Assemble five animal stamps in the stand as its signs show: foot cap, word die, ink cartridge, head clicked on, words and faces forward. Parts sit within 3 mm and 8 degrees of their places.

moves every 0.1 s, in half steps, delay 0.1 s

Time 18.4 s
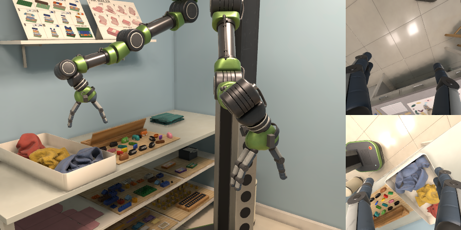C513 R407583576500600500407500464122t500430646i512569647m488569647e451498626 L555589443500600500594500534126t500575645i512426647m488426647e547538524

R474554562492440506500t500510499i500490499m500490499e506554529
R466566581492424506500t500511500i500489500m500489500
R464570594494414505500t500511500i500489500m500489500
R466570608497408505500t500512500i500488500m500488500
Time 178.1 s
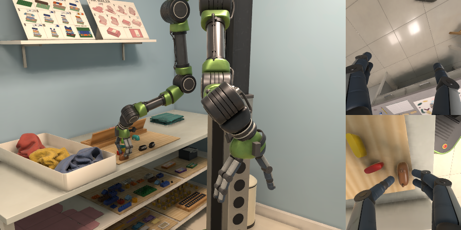C513 R431647651500600500572500431035t500473645i512525647m488526646e514556675 L542589428500600500594500533126t500575645i512426647m488426647e534537508

Rt500505500i500494500m500496500
R501504502t500505500i500494499m500496500
Rt500505500i500494499m500496500
Rt500499500i500499500m500496501
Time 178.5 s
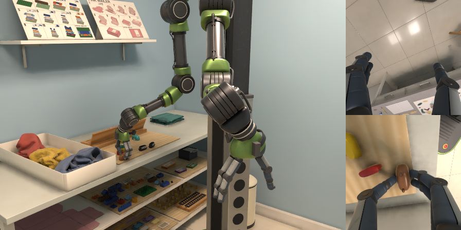C513 R431649651500600500572499431025t500478646i512519647m488522646e513556675 L542589428500600500594500533126t500575645i512426647m488426647e534537508

Rm500496501
Rt500508498i500494498m500496499
Rt500521492i500485494m500489495
Rt500531485i500477490m500481491
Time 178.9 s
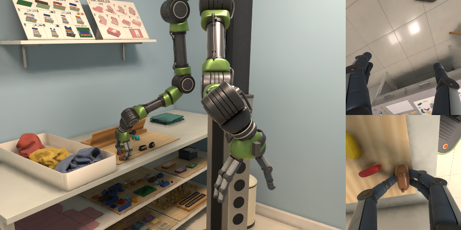C513 R431649651500600500572500431023t500479646i512519647m488519647e513556675 L542589428500600500594500533126t500575645i512426647m488426647e534537508

R501498502t500531484i500475489m500477490
R500488503
R498476507t500529485m500477490
R490458522i500474489
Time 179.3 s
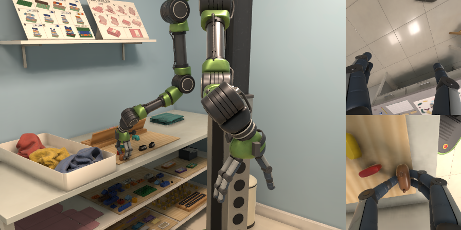C513 R431648651500600500572499431021t500481644i512519647m488520646e514556675 L542589428500600500594500533126t500575645i512426647m488426647e534537508

R478442542
R462432566500498500500
R450432587499496498500
R440436603
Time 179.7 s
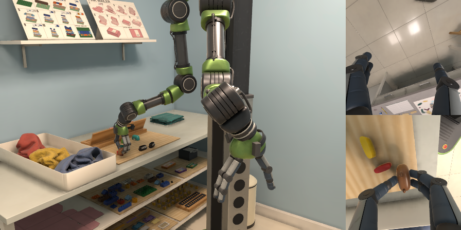C513 R427640658501600499573499431021t500481644i512519647m488520646e516556674 L542589428500600500594500533126t500575645i512426647m488426647e534537508

R434442611499496498500
R432446615500496500500
R432450618500496500500
R431452619500494500500
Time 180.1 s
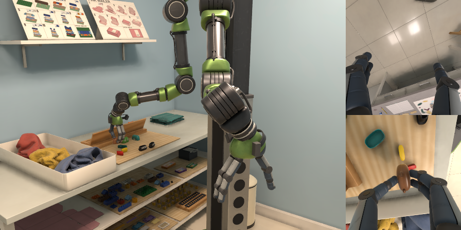C513 R417630675502600498574497433021t500481644i512519647m488520646e512556670 L542589428500600500594500533126t500575645i512426647m488426647e534537508

R432456621
R430460622499494498500
R430464622
R430470622500496497500
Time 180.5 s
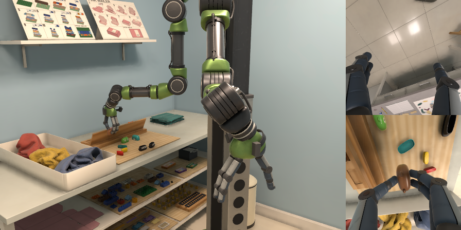C513 R406624694502600497576496435021t500481644i512519647m488520646e501557670 L542589428500600500594500533126t500575645i512426647m488426647e534537508

R430482625500496497500t500528486i500474488
R432498623
R432518623500496500500
R437532614500496500500
